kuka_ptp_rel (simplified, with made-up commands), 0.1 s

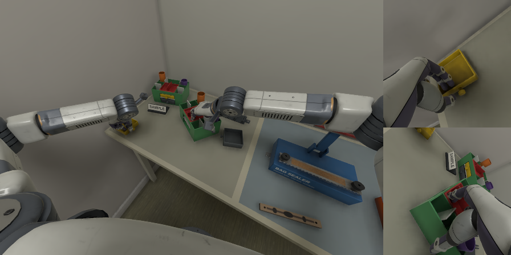R joints 94 21 -103 100 66 -44 25, 539 68 88, 17 -4 -99, 45 89 4, 96, tips 15 -10 124, 24 104 125, 6 104 125, -10 40 66, -22 39 60. L joints 65 70 -79 114 44 -99 118, 477 427 28, 0 0 -100, -28 -96 0, 15, tips 15 -31 125, 24 -60 126, 6 -61 125, -10 -40 66, -22 -39 60. Torso joints 627. Base. Head 14 49. Camera 123 18 536, 64 16 -75, 24 -97 0

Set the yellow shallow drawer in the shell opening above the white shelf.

R: GRIP(95.7)
R: SET_index({index_x 0.6, index_y 1.4, index_z -0.5})
L: PTP_REL {A1 -0.01, A2 -0.14, A3 0.02, A4 -0.16, A5 -0.04, A6 -0.01, A7 -0.03}
L: GRIP(6.4)
L: SET_thumb({thumb_x 0.1, thumb_y -3.7, thumb_z 0.0})
L: SET_index({index_x 0.0, index_y 2.2, index_z 0.1})
L: SET_middle({middle_x 0.0, middle_y 1.9, middle_z 0.1})
